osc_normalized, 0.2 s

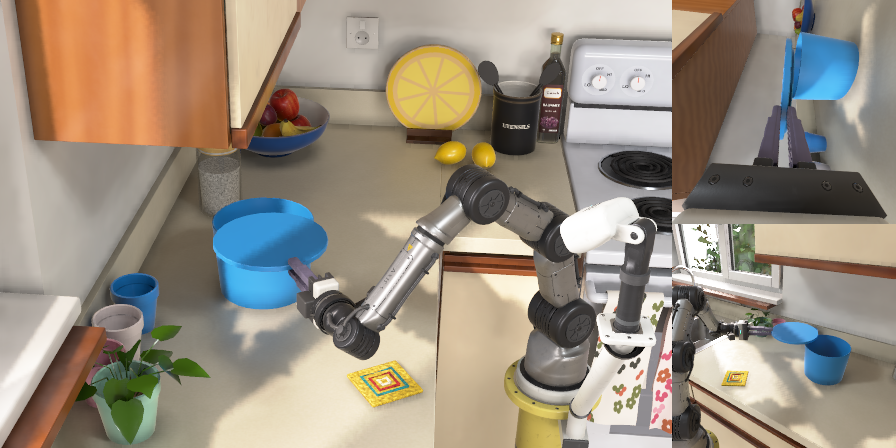R 468 26 186, 52 -85 0, 0 0 -100, 9. Camera 244 1577 1101, 9 -88 -47, -99 -10 1

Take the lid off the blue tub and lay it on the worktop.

[-0.093, 0.258, -0.030, 0.011, 0.012, 0.052, 1.00]
